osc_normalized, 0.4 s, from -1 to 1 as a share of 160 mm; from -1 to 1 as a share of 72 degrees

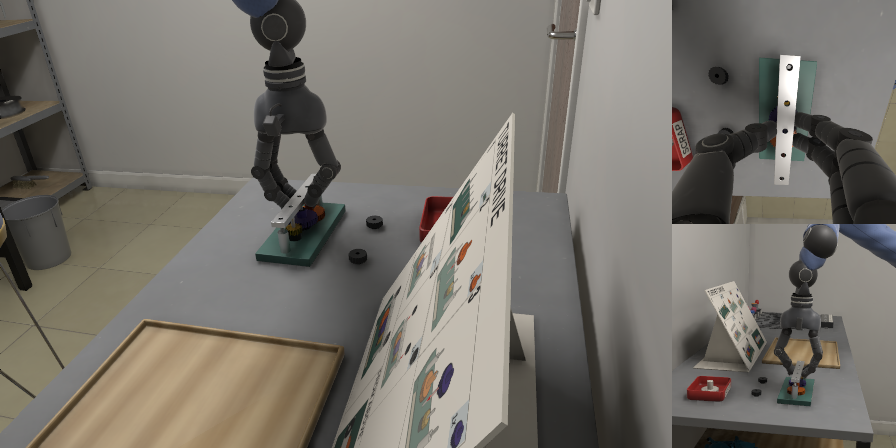R 737 13 895, 0 0 -100, -94 35 0, 17, tips 0 -19 176, 15 21 178, -15 21 177. Base. Camera 796 -805 1282, -1 88 -48, 100 -4 -8

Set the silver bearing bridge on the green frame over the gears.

[0.003, -0.003, -0.093, 0.000, 0.000, 0.000, 0.97, 0.000, 0.000, 0.000, 0.000, 0.000, 0.000, 0.000, 0.000, 0.000, 0.000, 0.000, 0.000]
